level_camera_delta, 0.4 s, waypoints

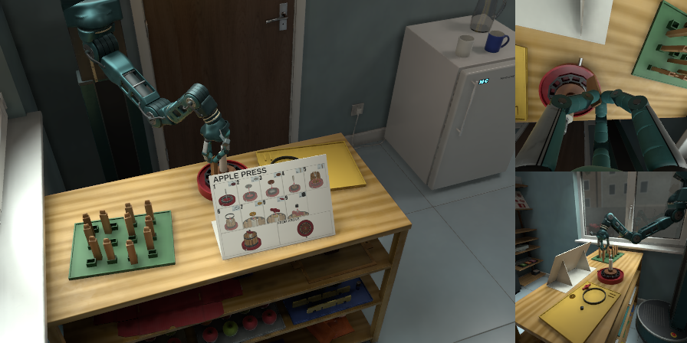R -167 1124 1368, -15 98 -12, -99 -14 6, 5, tips 0 -12 152, 8 4 151, -10 6 153. Base. Camera 1344, 0 65 76, 100 1 0

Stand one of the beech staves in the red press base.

R574535559501482499497t500502499i500500500m503498498 B500500500
